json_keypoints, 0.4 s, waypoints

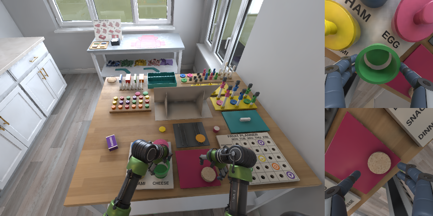R 415 -259 943, 0 0 -100, -68 -73 0, 82, tips 0 -50 145, 12 49 146, -12 49 146. L 448 -11 944, 1 -1 -100, 55 -83 2, 85, tips 0 51 146, 12 -51 147, -12 -52 146. Base. Camera 114 -5 1691, 70 -3 -71, -5 -100 0
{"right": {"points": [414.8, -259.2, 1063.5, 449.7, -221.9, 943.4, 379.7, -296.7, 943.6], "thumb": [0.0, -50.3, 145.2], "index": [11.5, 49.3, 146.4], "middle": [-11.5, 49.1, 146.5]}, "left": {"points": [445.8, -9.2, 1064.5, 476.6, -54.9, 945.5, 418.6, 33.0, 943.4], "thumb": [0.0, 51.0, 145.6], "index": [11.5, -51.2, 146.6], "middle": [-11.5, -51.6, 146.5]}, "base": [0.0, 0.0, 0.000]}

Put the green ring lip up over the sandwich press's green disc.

{"right": {"points": [414.8, -259.1, 1063.5, 449.7, -221.9, 943.4, 379.6, -296.7, 943.6], "thumb": [0.0, -50.4, 145.2], "index": [11.5, 49.1, 146.2], "middle": [-11.5, 49.2, 146.4]}, "left": {"points": [442.5, -10.1, 1038.1, 472.0, -48.8, 919.2, 421.7, 27.5, 917.1], "thumb": [0.0, 46.6, 145.5], "index": [11.5, -47.9, 146.5], "middle": [-11.5, -47.3, 146.4]}, "base": [-0.1, -0.2, 0.000]}
